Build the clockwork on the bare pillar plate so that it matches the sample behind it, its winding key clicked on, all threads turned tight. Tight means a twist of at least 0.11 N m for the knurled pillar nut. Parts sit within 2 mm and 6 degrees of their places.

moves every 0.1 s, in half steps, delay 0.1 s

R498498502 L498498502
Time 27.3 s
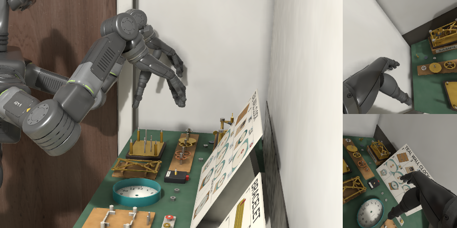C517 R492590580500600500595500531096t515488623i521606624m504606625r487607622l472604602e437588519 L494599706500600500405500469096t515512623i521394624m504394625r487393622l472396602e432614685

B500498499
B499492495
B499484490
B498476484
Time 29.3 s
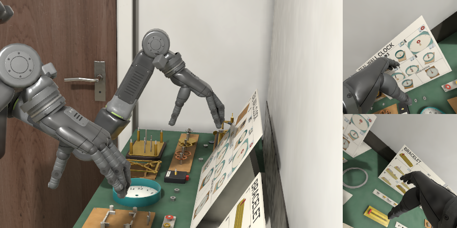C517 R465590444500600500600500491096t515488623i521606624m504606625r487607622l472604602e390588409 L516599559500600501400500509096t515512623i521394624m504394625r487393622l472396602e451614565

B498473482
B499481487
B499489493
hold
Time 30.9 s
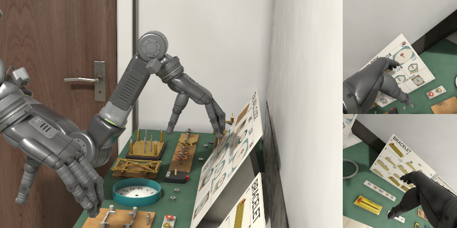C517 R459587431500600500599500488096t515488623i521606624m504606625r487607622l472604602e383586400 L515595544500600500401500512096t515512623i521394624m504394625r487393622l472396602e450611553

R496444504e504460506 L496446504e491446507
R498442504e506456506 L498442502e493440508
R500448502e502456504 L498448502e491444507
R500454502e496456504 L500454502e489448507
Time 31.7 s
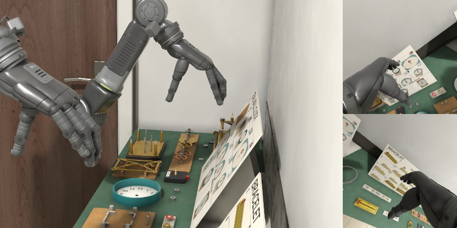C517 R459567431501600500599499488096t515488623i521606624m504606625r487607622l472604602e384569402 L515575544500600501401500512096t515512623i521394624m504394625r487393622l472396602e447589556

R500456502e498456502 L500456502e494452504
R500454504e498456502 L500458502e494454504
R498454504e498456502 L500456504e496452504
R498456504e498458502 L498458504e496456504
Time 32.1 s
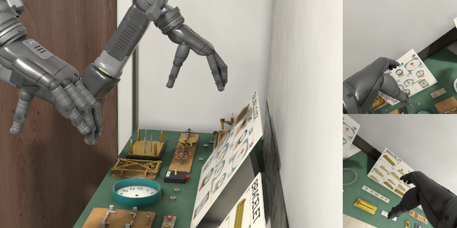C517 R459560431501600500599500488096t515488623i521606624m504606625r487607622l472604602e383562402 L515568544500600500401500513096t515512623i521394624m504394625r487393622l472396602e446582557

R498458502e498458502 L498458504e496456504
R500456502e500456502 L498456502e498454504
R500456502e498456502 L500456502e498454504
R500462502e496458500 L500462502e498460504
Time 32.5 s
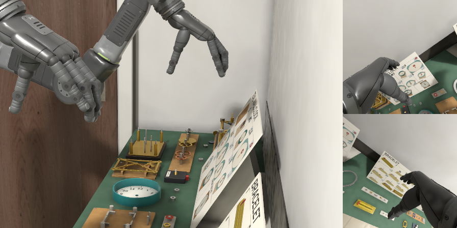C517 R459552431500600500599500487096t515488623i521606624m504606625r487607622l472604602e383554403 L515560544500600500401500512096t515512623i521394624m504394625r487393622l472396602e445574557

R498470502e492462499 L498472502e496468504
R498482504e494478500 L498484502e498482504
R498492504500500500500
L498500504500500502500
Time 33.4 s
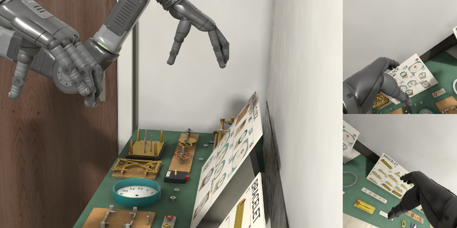C517 R459547431500600500599500488096t515488623i521606624m504606625r487607622l472604602e382547403 L515556544500600500401499512096t515512623i521394624m504394625r487393622l472396602e445567559

L504522520496500504500
L509544539494500506500
L511568561489498509500e499544536
R498496504 L512588581487496511500e496558550
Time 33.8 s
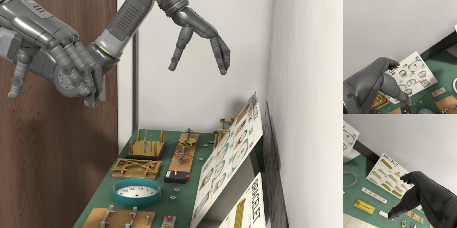C517 R459547431500600500599500488096t515488623i521606624m504606625r487607622l472604602e382547403 L517564550496600496401497512096t515512623i521394624m504394625r487393622l472396602e445572562

L508606599485496513500e491568561
L501622618483494513500e482578571
L487632637481492513500e471586582
L474638656483488511500e459590593
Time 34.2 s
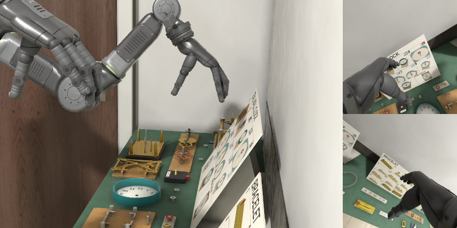C517 R459547432500600500599500488096t515488623i521606624m504606625r487607622l472604602e382547403 L518583568489598487401490510096t515512623i521394624m504394625r487393622l472396602e443583572

L456636671485486507500e446592602
L439628684488484503500e431588609
L420616694492484501500e417582616
L406592699498484498500e406568621
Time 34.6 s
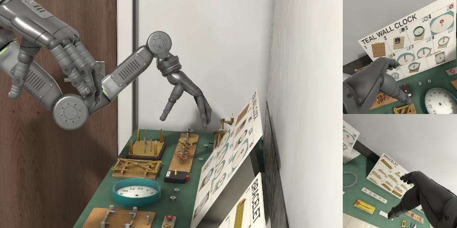C517 R459547432500600500599500488096t515488623i521606624m504606625r487607622l472604602e382547403 L509610601486596476401486502096t515512623i521394624m504394625r487393622l472396602e433601591

L396566698504484494500e398554620
L387540692509486491500e390538620
L386512680515490489500e389520616
L389490658519496489500e391504610
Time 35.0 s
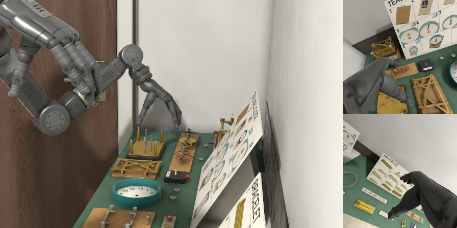C517 R459547432500600500599500488096t515488623i521606624m504606625r487607622l472604602e382547403 L486622643494598479401492491096t515512623i521394624m504394625r487393622l472396602e408613620

L402478627519506491500e398490602
L417476590517516493500e407480589
L431472567514520495500e417472580
L444468550512520497500e428466569
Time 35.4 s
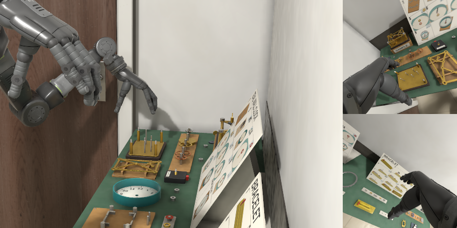C517 R459547432500600500599500488096t515488623i521606624m504606625r487607622l472604602e382547403 L470618663498599490400498496096t515512623i521394624m504394625r487393622l472396602e393611635

L455466539512518497500e441464558
L464466527510516499500e452466548
L473470518508514499500e465472537
L483476511506512498500e476476528
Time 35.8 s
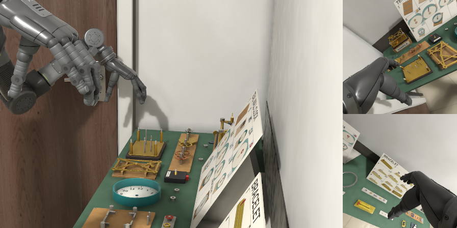C517 R459547432500600500599500488096t515488623i521606624m504606625r487607622l472604602e382547403 L461611670500600498400500509096t515512623i521394624m504394625r487393622l472396602e379603648

L489484507e485484517
L496492504502504500500
hold
hold
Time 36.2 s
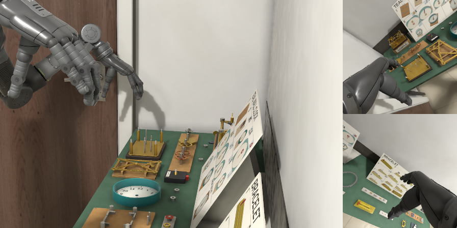C517 R459547432500600500599500488096t515488623i521606624m504606625r487607622l472604602e382547403 L459610672500600500401500513096t515512623i521394624m504394625r487393622l472396602e376601651

hold
hold
B501500500
B509500500
B523500500
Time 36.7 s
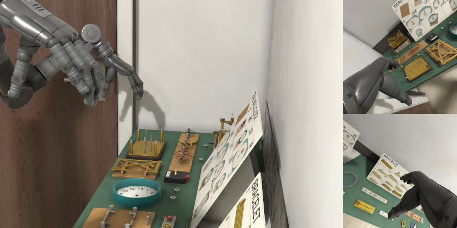C517 R459547432501600500599499488096t515488623i521606624m504606625r487607622l472604602e383547403 L460609672500600500401500513096t515512623i521394624m504394625r487393622l472396602e378601650

B538501500
B549501500
B554501501
R506500500500500502500 B554501501
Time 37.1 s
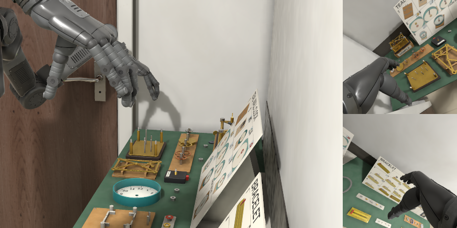C517 R480547430500600500599500488096t515488623i521606624m504606625r487607622l472604602e403547401 L480610669500600500401500513096t515512623i521394624m504394625r487393622l472396602e397601649

R490496499 B548501500
B537500500
B524500500
B510500500
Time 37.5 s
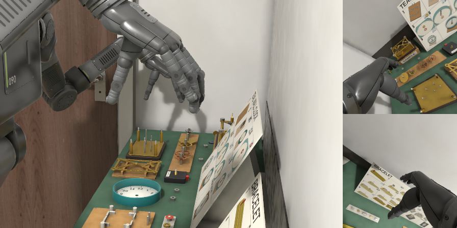C517 R496547428499600500599501488096t515488623i521606624m504606625r487607622l472604602e417547399 L496610668500600500401499513096t515512623i521394624m504394625r487393622l472396602e410601647

hold
hold
hold
L506500498
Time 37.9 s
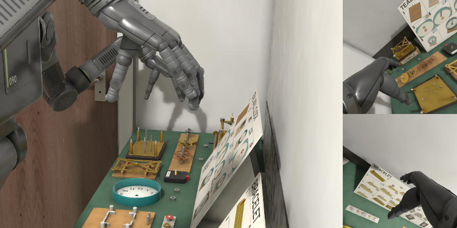C517 R495547428500600500599500487096t515488623i521606624m504606625r487607622l472604602e419547399 L495609668500600500401500513096t515512623i521394624m504394625r487393622l472396602e413601647

hold
R506500498
hold
hold
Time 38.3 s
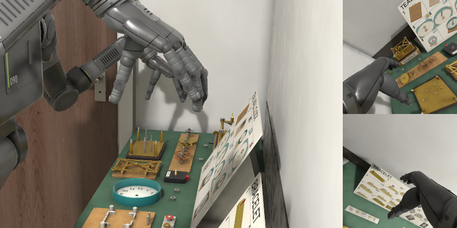C517 R496547428500600500599500487096t515488623i521606624m504606625r487607622l472604602e419547399 L496610668500600500401500513096t515512623i521394624m504394625r487393622l472396602e413601647

hold
hold
hold
Li499500500m500508500r500503501
Li497500500m500530494r500525500l501510505
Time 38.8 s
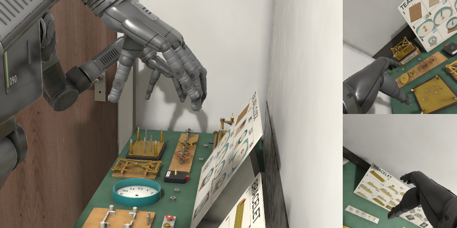C517 R496547428500600500599500487096t515488623i521606624m504606625r487607622l472604602e419547399 L496610668500600500401500513096t515512623i521394624m504394625r487393622l472396602e413601647

Li495500500m501553474r501555484l504540505
Li495500500m502552453r502560458l507563484
Lm502532456r502540445l506553458
Lr501514460l503526456
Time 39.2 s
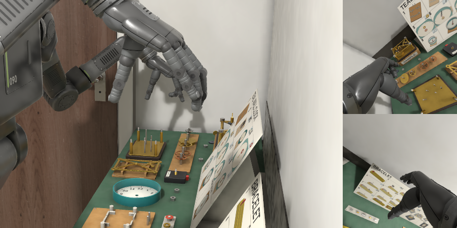C517 R496547428500600500599500487096t515488623i521606624m504606625r487607622l472604602e419547399 L496610668500600500401500513074t515512623i516395624m505452591r489454595l477448600e413601647

Lr501502483l501504471
Lr501500496
Lm500500499l500500496
Lr500500499l500500498
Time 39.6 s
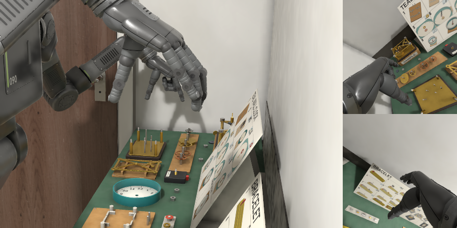C517 R496547428500600500599500487096t515488623i521606624m504606625r487607622l472604602e419547399 L496610668500600500401500513072t515512623i515395624m506456575r490460567l479461561e413601647

L502496500t500497501i500509502
L510490505t500491502i500514502
L521486512t500489501i500516501
L538492523500500498500t500489501i500512500
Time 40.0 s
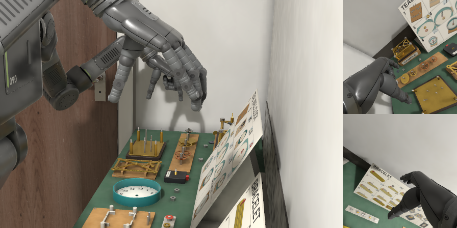C517 R496547428500600500599500487096t515488623i521606624m504606625r487607622l472604602e419547399 L498608669500600500401500513057t515505625i515408626m506456574r490460566l478461560e415600648

L555508534t500490500i500511500
L567536541500500496500t500490500i500512500
L569562542500500496500t500490500i500512500
L556590532498500494500t500490500i500512500
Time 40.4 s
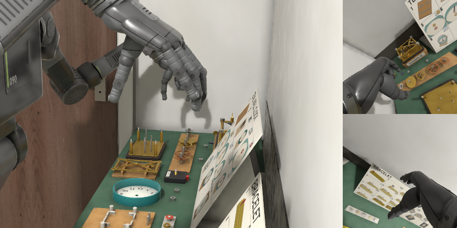C517 R496547428500600500599500487096t515488623i521606624m504606625r487607622l472604602e419547399 L510614676502600500401502513038t515493625i515422626m506456574r490460566l478461560e423596650

L540600523t500490500i500512500
L521594512500498494500t500491500i500511500
L510574505t500491500i500506500
L500552500t500490500i500504500
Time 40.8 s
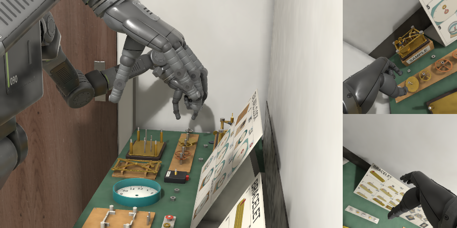C517 R496547428500600500599500487096t515488623i521606624m504606625r487607622l472604602e419547399 L515630679504600499401505513022t515483625i515434626m506456574r490460566l478461560e426599647

L498530500t500488500
Lt500495499i501507499r500500499
Lt501485496i502517495m500500497r500500497l501499498
Lt500499499i500501499m500501500r500499500l501500500
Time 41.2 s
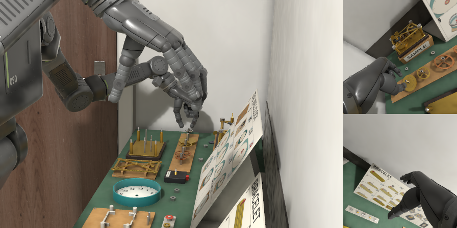C517 R496547428500600500599500487096t515488623i521606624m504606625r487607622l472604602e419547399 L515636680505600500401505512006t515471624i516442625m506456574r490460565l479461560e425601645

L500498498t500499501i499494501m500500501r500500501
Ll500500501
hold
hold
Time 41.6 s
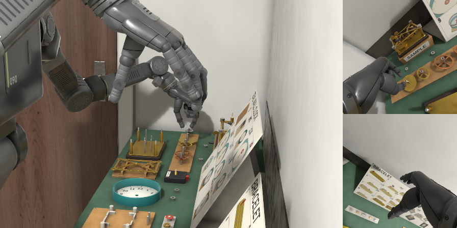C517 R496547428500600500599500487096t515488623i521606624m504606625r487607622l472604602e419547399 L515636679505600500401505512008t515470625i515437625m506456575r490460566l479461560e425601645

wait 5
L500510500
L502524500498502500500
L502534500
L500534502
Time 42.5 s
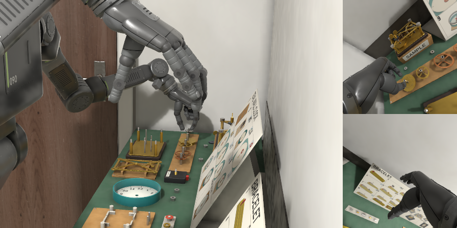C517 R496547428500600500599500487096t515488623i521606624m504606625r487607622l472604602e419547399 L516640679505600498401505513008t515470625i515437625m506456575r490460566l479461560e426602644

L500528500
L500520498
hold
hold
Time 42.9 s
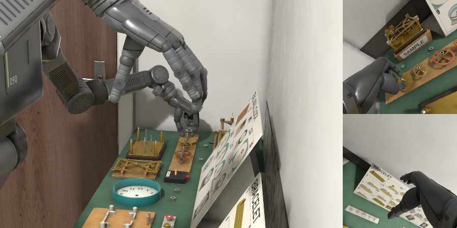C517 R496547428500600500599500487096t515488623i521606624m504606625r487607622l472604602e419547399 L516644680505600499401505513008t515470625i515437625m506456575r490460566l479461560e426602643

L500498500
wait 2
Lt499493499i500505500
hold
Lt500493500i501505500
Lt500496500i501506500
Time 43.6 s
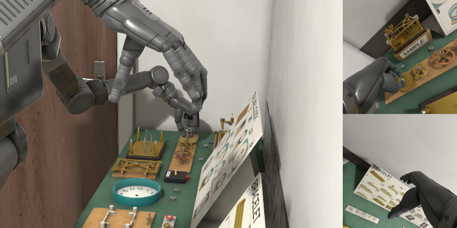C517 R496547428500600500599500487096t515488623i521606624m504606625r487607622l472604602e419547399 L516645680505600499401505513001t515464624i516441626m506456575r490460566l479461560e426602643

Lt500496500
Lt500501500
Lt501495498i501504498m500500499r500500499l500500499
Lt501491497i501508497m500500497r500500497l500500497
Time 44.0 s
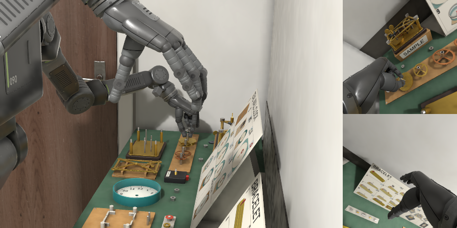C517 R496547428500600500599500487096t515488623i521606624m504606625r487607622l472604602e419547399 L516644680505600499401505513000t515464625i516444626m506456575r490460566l479461560e426602643

Lt501488496i501509496l501500497
Lm500500497r500500497
L498494500i501510497m500500497r500500497l501499497
L498486500m500500497
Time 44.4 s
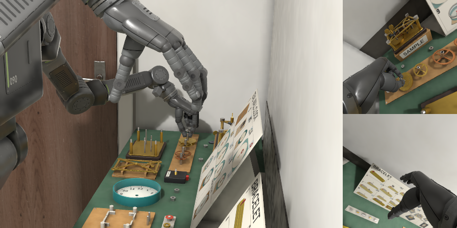C517 R496547428500600500599500487096t515488623i521606624m504606625r487607622l472604602e419547399 L516645680505600499401505513000t515462624i516444625m506456571r490460563l479461557e426602643

L500474500i502510497m500500497r500500497
L500464500t501494498i501507497m500500497r500500497l500500498
L494454498t501496499i501504498m500500497r500499498
L486444495l500499499
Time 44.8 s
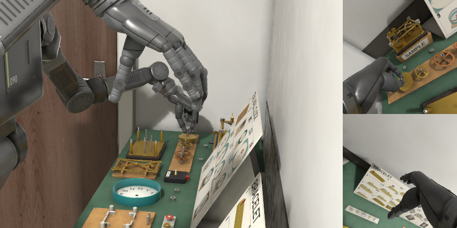C517 R496547428500600500599500487096t515488623i521606624m504606625r487607622l472604602e419547399 L516640680505600499401505513000t514462624i516444625m506456568r490460559l479460554e426602644

L473440490t502494498i501505498r499498500
L455442484t501493498i501507498m500500499r499498499
L433452479500500500500t501491498i501508498m500500498l500500499
L416464473t501491497i501509497r500499498e431522485
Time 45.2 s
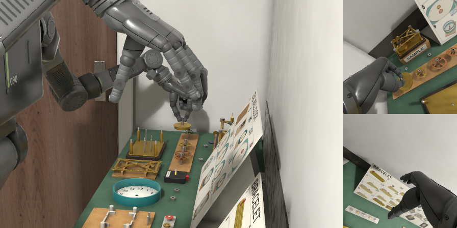C517 R496547428500600500599500487096t515488623i521606624m504606625r487607622l472604602e419547399 L507628677506600499401506513000t515462624i516444625m506456566r490458558l479459553e418602646

L404474468t501490497i501510497m500499498l500500498
L398486466m500499498r500499498
L404496468l500499499
L422502476t500499501i500501501m500501511r500502509l501502508
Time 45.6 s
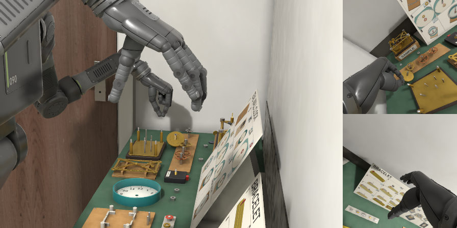C517 R496547428500600500599500488096t515488623i521606624m504606625r487607622l472604602e419547399 L488625671506600499401506513000t515458623i517448625m506455563r490457556l478459551e402607640

L445506484t500501500i500499500m500502511
L467510489t500495499i501505498m500501508r500502507l501502506
L487510493t501489497i502511496m500500497r500499498l500499498
L496504498t501493498i501507498m500500497r500500497l501500497
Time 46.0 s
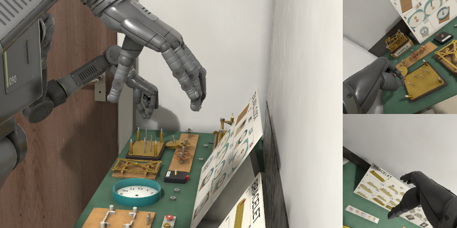C517 R496547428500600500599500487096t515488623i521606624m504606625r487607622l472604602e419547399 L480626668506600499401506513000t515459624i517448625m507457572r490459564l479461558e395608636

Lt501496499i501504499m500500497r500500497
Lm500500497r500500497l500499498
Lt501497499r500500498l500499499
L504494500500494500500t500500499i500500499m499500500r500499500
L508488501498486498500t500507500i499493500m500500504r500500503l500500502
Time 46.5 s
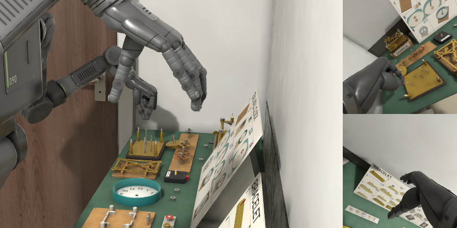C517 R496547428500600500599500487096t515488623i521606624m504606625r487607622l472604602e419547399 L480626668505600499401506513000t515459624i517448625m507456568r490459560l479460555e395608636

L516488503496474498500t500511500i498489500m500500506r500500504l500500503
L522492506496466498500m500500505r500499503
L530496506494456498500m500500502r500500502
L533498509494448498500i499497500m500500501r500500502l500500501
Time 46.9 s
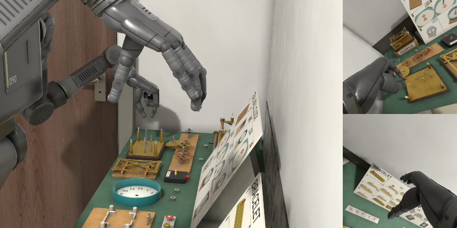C517 R496547428500600500599500487096t515488623i521606624m504606625r487607622l472604602e419547399 L483624669507600498400507494007t515469624i516438625m506457573r490459564l479460557e398611634

L533500509492440497500
L533502509492436497500r500501501l500501501
L534504507492434497500r500501501
L532508507492434497500
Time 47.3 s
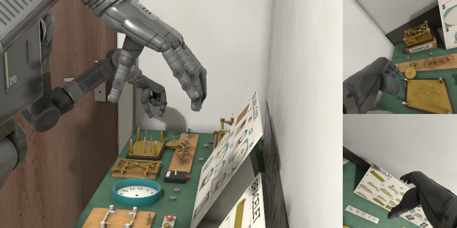C517 R496547428500600500599500487096t515488623i521606624m504606625r487607622l472604602e419547399 L489625671510599496409507460009t515470624i515436625m506456574r490459565l478460558e403614630

L530512506492434497500l500500501
L527514508492436497500e560522451
L526518506494436498500
L524522506494434498500
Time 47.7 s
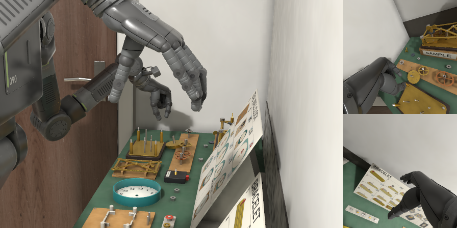C517 R496547428500600500599500487096t515488623i521606624m504606625r487607622l472604602e419547399 L495627672514599495439505421009t515470624i515436625m506456574r490460566l478461559e417619619

L520530506494436498500t500499500
L516532505492440497500
L510530503494450498500
L504526500496462498500
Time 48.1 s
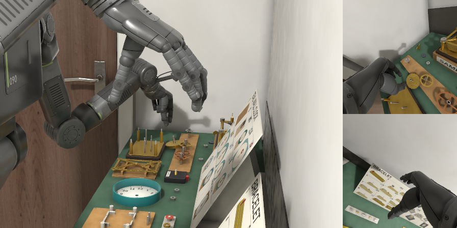C517 R496547428500600500599500487096t515488623i521606624m504606625r487607622l472604602e419547399 L499633673518598497476501403008t515470624i515436625m506456574r490460566l478460560e427621610

L500520500498476500500
L500512502498484500500
hold
hold
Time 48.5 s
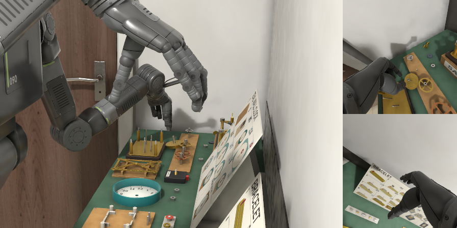C517 R496547428500600500599500487096t515488623i521606624m504606625r487607622l472604602e419547399 L500636673519598499492500400008t515469624i515436625m506456574r490460566l478460560e430621607

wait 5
L500500502
hold
hold
hold
L506504500
L514508501
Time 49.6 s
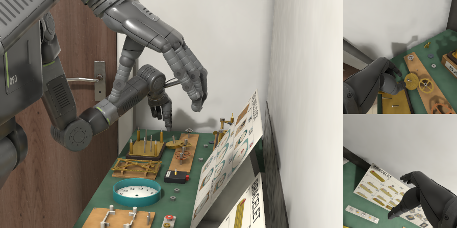C517 R496547428500600500599500487096t515488623i521606624m504606625r487607622l472604602e419547399 L500637673519598498493500400008t515469624i515436625m506456574r490460566l478460560e430621607

L520518500
L520528500
L512532499
L504530500
